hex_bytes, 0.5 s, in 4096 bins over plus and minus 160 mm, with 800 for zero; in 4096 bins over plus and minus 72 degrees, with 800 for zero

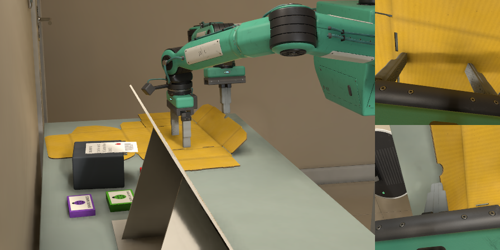R 111 431 1741, 5 99 -15, -97 1 -26, 0. L -18 480 1627, 2 100 1, -27 0 96, 109. Base. Camera 495, 0 26 96, 100 0 0

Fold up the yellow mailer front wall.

7D16DA8D1800800800FFF800800800800800800000800800800
